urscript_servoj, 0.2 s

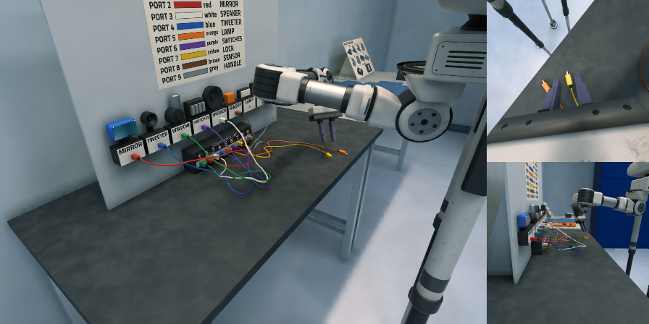R joints -20 99 97 113 -118 -97 126, 525 -204 72, -37 29 -88, 62 79 0, 27. Torso joints 645. Base. Camera 159 731 497, 57 -68 -47, -78 -62 -4
servoj([-0.3474, 1.7244, 1.6878, 1.9752, -2.0633, -1.6952, 2.2037])
rq_move(193)
set_torso([0.645])
set_base([0.000, 0.000, 0.0000])

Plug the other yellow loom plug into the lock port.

servoj([-0.3452, 1.6943, 1.7159, 1.9734, -2.0312, -1.6726, 2.1865])
set_base([0.000, 0.000, -0.0001])
